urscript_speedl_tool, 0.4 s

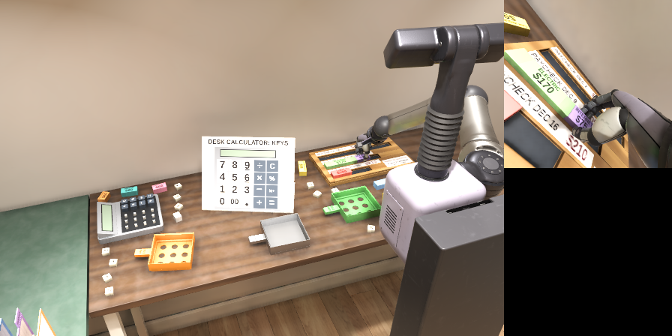R 355 958 1368, 0 100 0, -27 0 96, 22, tips 12 21 105, 20 55 106, 5 56 105, -9 36 47. Base. Camera 995, -3 59 81, 100 5 0

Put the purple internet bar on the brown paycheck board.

speedl(in_tool([-0.005, -0.006, -0.067, 0.00, 0.00, 0.00]), a=5)
rq_move(154)
set_thumb([-0.001, -0.022, 0.001])
set_index([0.000, 0.016, 0.000])
set_middle([-0.001, 0.021, 0.000])
set_ring([0.000, 0.000, 0.000])
set_base([0.000, 0.000, 0.000])
